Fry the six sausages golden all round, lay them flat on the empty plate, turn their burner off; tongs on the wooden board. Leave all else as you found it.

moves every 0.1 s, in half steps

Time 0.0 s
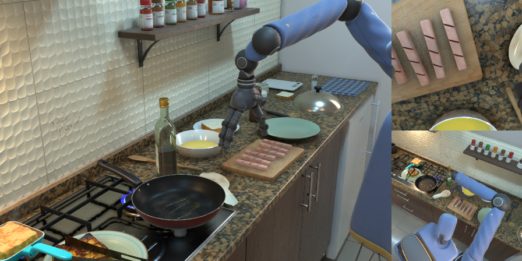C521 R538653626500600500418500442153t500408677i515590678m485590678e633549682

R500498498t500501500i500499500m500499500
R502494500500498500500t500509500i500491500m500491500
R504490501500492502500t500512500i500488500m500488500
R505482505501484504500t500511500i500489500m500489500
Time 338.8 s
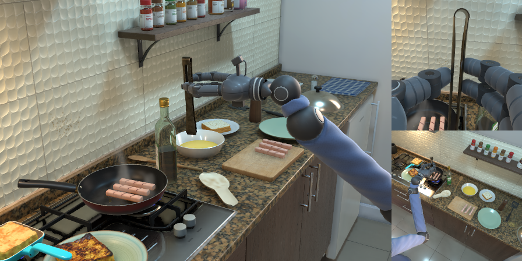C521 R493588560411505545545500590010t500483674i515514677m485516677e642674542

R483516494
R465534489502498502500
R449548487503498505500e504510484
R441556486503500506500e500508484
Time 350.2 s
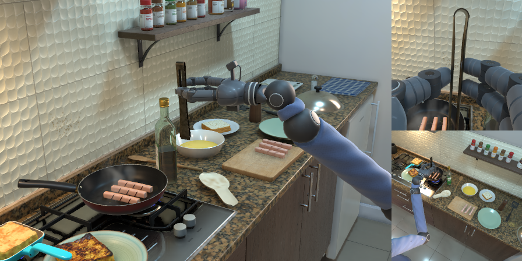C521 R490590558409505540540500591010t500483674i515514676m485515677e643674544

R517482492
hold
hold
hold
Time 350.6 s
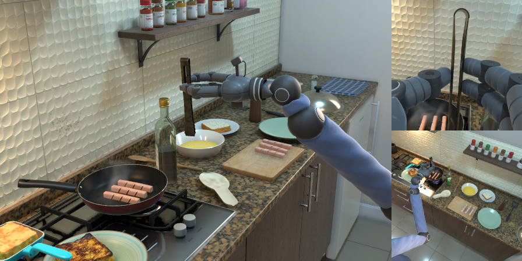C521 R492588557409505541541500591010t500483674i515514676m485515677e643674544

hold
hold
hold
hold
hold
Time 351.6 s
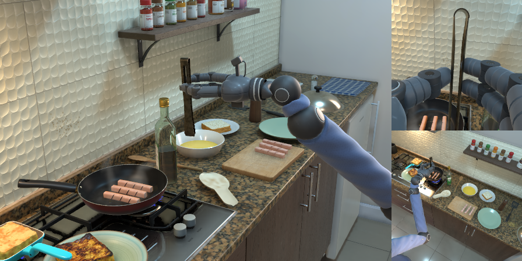C521 R492588557409505541541500591010t500483674i515514676m485515677e643674544

hold
hold
hold
hold
hold
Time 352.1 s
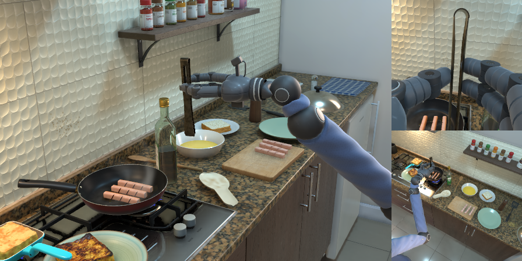C521 R492588557409505541541500591010t500483674i515514676m485515677e643674544

hold
hold
hold
hold
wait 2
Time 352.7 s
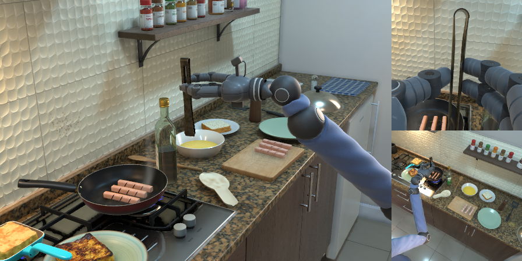C521 R492588557409505541541500591010t500483674i515514676m485515677e643674544

hold
hold
hold
hold
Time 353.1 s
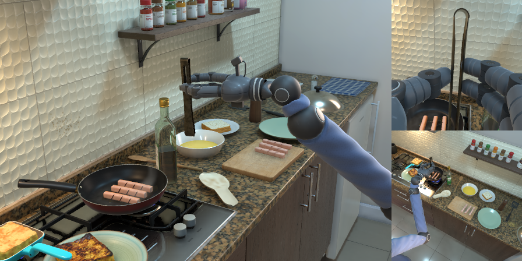C521 R492588557409505541541500591010t500483674i515514676m485515677e643674544

hold
hold
hold
hold
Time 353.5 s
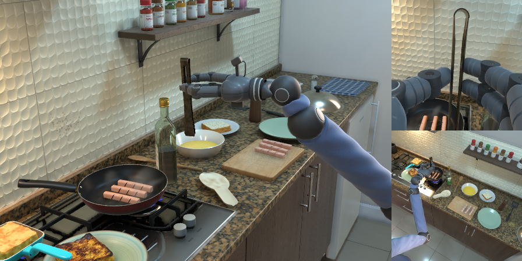C521 R492588557409505541541500591010t500483674i515514676m485515677e643674544

hold
hold
hold
hold
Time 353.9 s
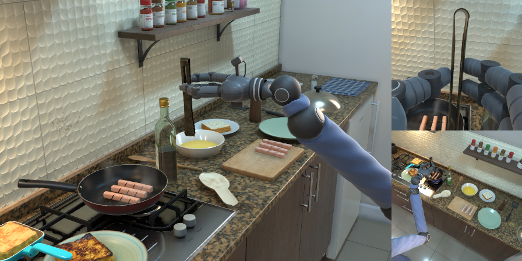C521 R492588557409505541541500591010t500483674i515514676m485515677e643674544

hold
hold
hold
hold
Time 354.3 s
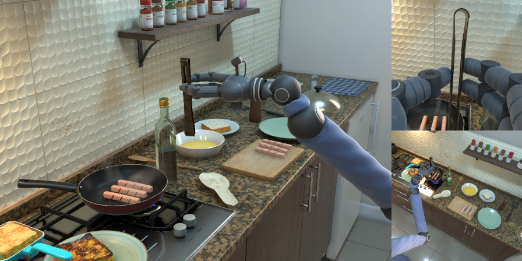C521 R492588557409505541541500591010t500483674i515514676m485515677e643674544

hold
hold
Ri500484494m500484494
hold
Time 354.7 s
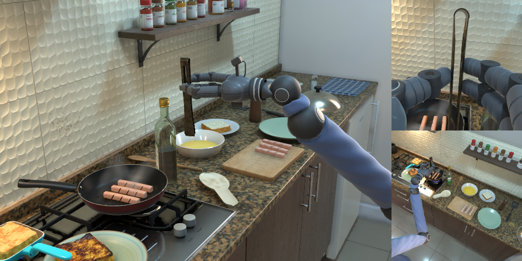C521 R492588557409505541541500591010t500483674i515515676m485516677e643674544

hold
hold
hold
hold
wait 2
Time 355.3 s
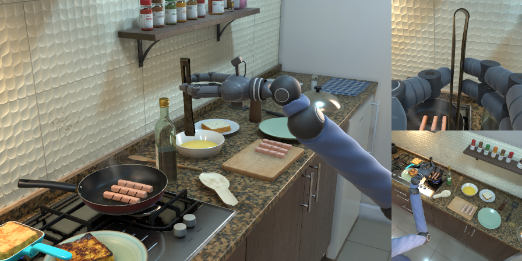C521 R492588557409505541541500591010t500483674i515514677m485516677e643674544

hold
hold
hold
hold
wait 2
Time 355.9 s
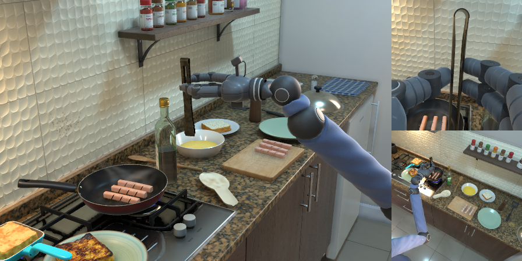C521 R492588557409505541541500591010t500483674i515514677m485516677e643674544

hold
hold
hold
hold
hold
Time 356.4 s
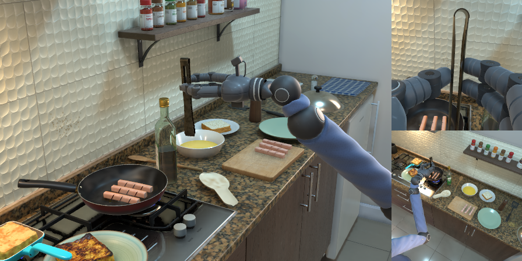C521 R492588557409505541541500591010t500483674i515514677m485516677e643674544

hold
hold
hold
hold
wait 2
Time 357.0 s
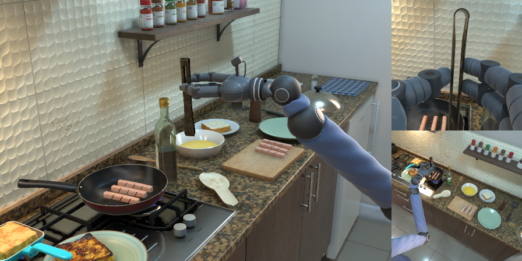C521 R492588557409505541541500591010t500483674i515514677m485516677e643674544

hold
hold
hold
hold
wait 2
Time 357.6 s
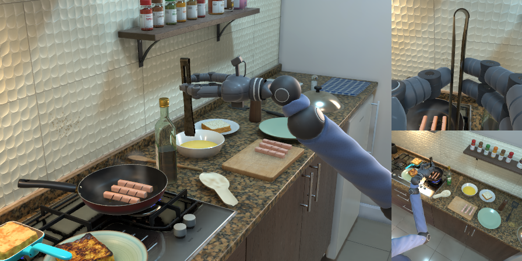C521 R492588557409505541541500591010t500483674i515514677m485516677e643674544

hold
hold
hold
hold
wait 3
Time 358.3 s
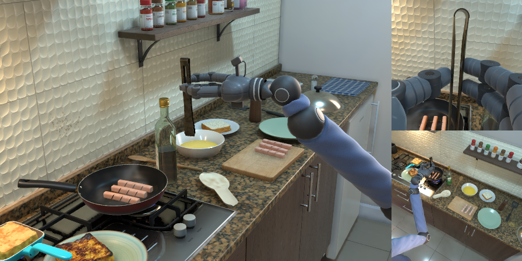C521 R492588557409505541541500591010t500483674i515514677m485516677e643674544

hold
hold
hold
hold
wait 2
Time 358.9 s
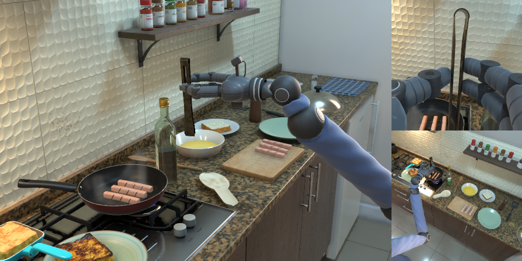C521 R492588557409505541541500591010t500483674i515514677m485516677e643674544

hold
hold
hold
hold
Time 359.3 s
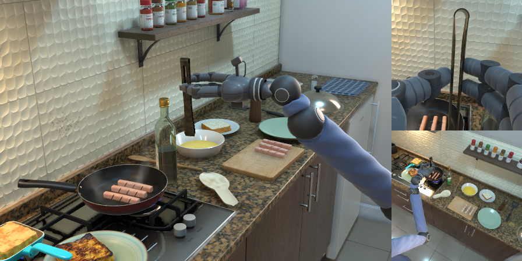C521 R492588557409505541541500591010t500483674i515514677m485516677e643674544

hold
hold
hold
hold
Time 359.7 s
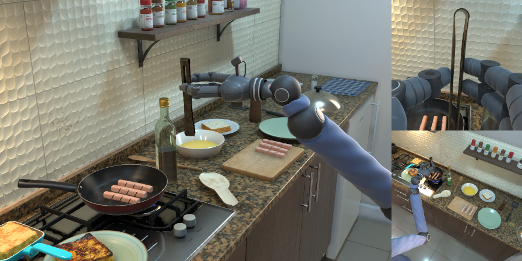C521 R492588557409505541541500591010t500483674i515514677m485516677e643674544

hold
hold
hold
hold
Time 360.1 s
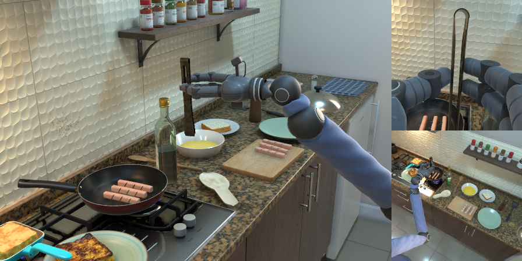C521 R492588557409505541541500591010t500483674i515514677m485516677e643674544

hold
hold
hold
hold
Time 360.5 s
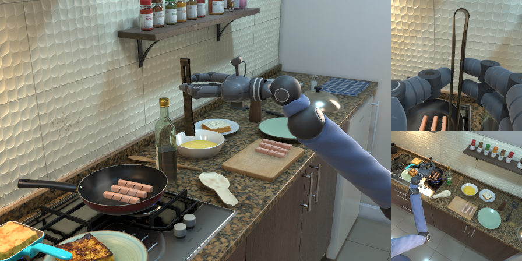C521 R492588557409505541541500591010t500483674i515514677m485516677e643674544

hold
hold
hold
hold
hold
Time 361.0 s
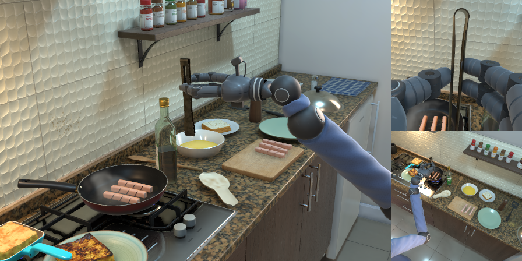C521 R492588557409505541541500591010t500483674i515514677m485516677e643674544

hold
hold
hold
hold
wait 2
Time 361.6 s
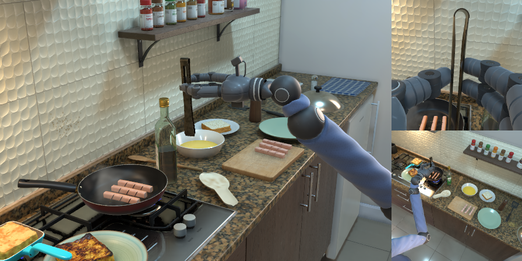C521 R492588557409505541541500591010t500483674i515514677m485516677e643674544

hold
hold
hold
hold
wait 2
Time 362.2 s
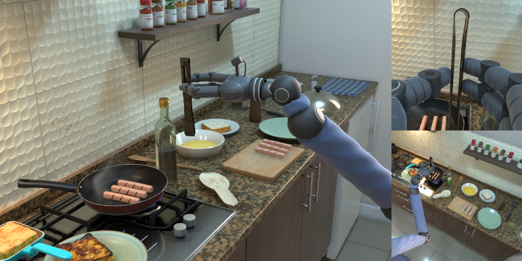C521 R492588557409505541541500591010t500483674i515514677m485516677e643674544

hold
hold
hold
hold
hold
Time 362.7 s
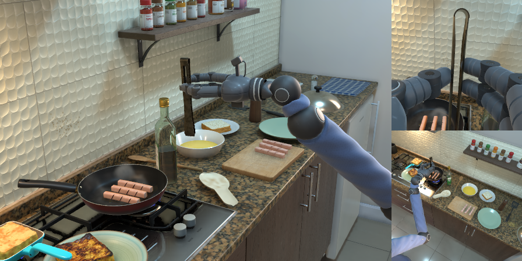C521 R492588557409505541541500591010t500483674i515514677m485516677e643674544

hold
hold
hold
hold
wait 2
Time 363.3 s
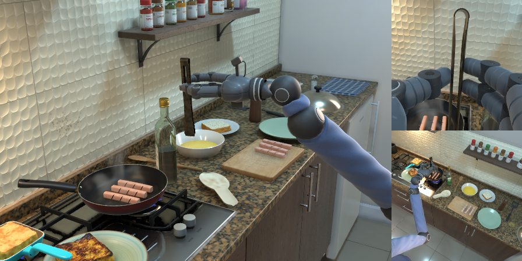C521 R492588557409505541541500591010t500483674i515514677m485516677e643674544

hold
hold
hold
hold
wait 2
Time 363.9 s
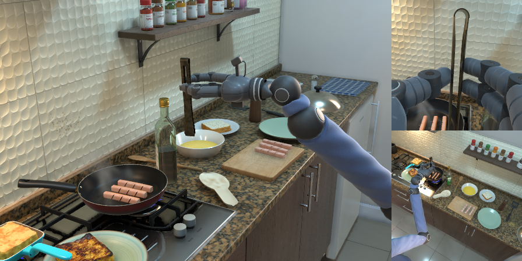C521 R492588557409505541541500591010t500483674i515514677m485516677e643674544

hold
hold
hold
hold
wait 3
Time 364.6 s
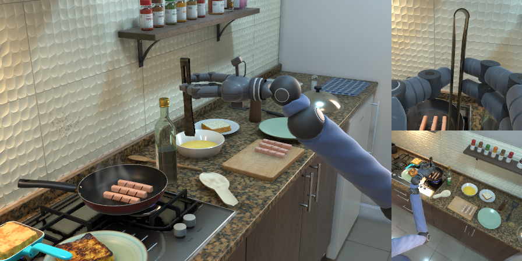C521 R492588557409505541541500591010t500483674i515514677m485516677e643674544

hold
hold
hold
hold
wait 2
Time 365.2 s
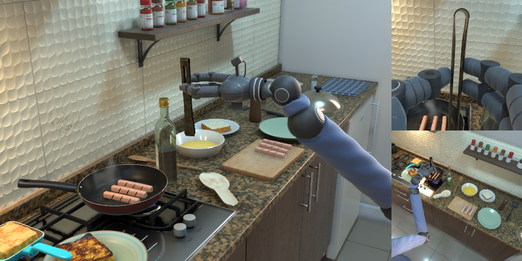C521 R492588557409505541541500591010t500483674i515514677m485516677e643674544

hold
hold
hold
Ri500483493m500484493
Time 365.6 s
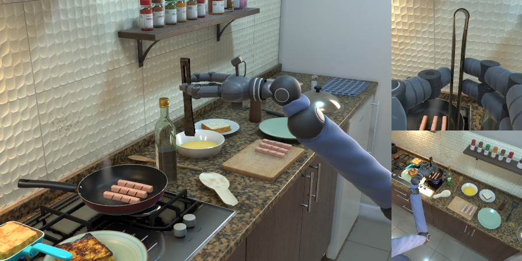C521 R492588557409505541541500591010t500483674i515514677m485516677e643674544

hold
hold
hold
hold
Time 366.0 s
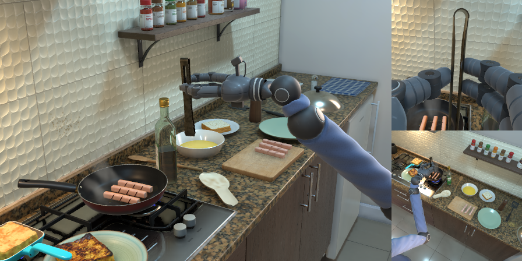C521 R492588557409505541541500591010t500483674i515514677m485516677e643674544

hold
hold
hold
hold
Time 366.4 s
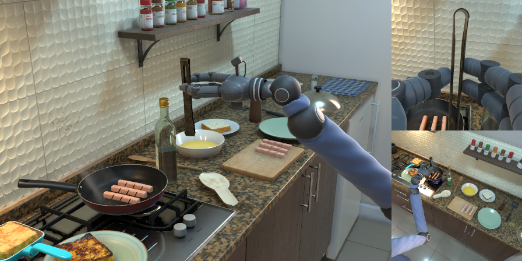C521 R492588557409505541541500591010t500483674i515514677m485516677e643674544

hold
hold
hold
hold
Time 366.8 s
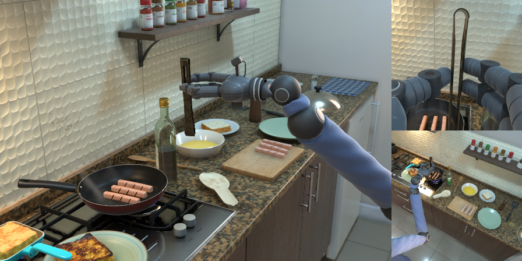C521 R492588557409505541541500591010t500483674i515514677m485516677e643674544

hold
hold
hold
hold
hold
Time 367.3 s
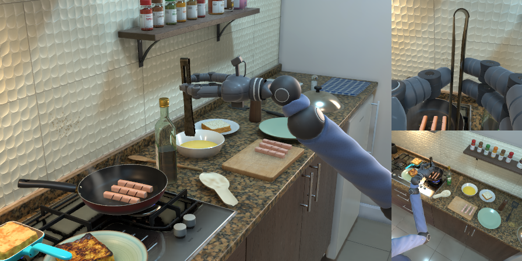C521 R492588557409505541541500591010t500483674i515514677m485516677e643674544

hold
hold
hold
hold
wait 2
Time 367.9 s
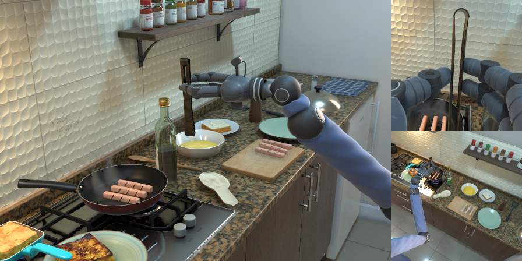C521 R492588557409505541541500591010t500483674i515514677m485516677e643674544

hold
hold
hold
hold
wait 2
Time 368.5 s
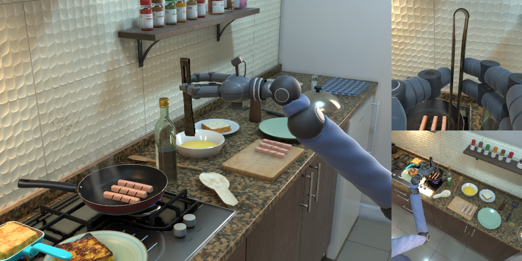C521 R492588557409505541541500591010t500483674i515514677m485516677e643674544

hold
hold
hold
hold
hold
